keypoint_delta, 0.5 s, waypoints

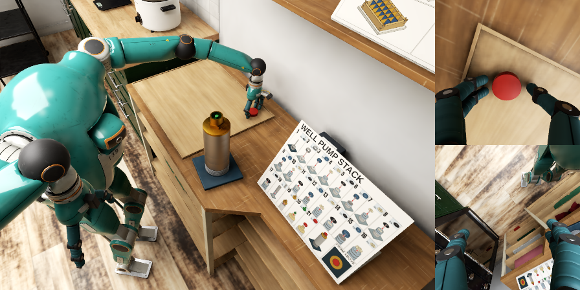R -276 595 283, 0 100 -1, 10 1 99, 126, tips 0 -75 146, 12 74 147, -12 74 147. L 159 904 1004, 1 100 0, -60 0 -80, 64, tips 0 41 146, 12 -40 146, -12 -40 146. Base. Camera 1730, 0 75 66, 100 1 0

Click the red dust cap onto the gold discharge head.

R499500500502501501502499501 L500500500521500529478500471t500485500i500515500m500514500 B500500500
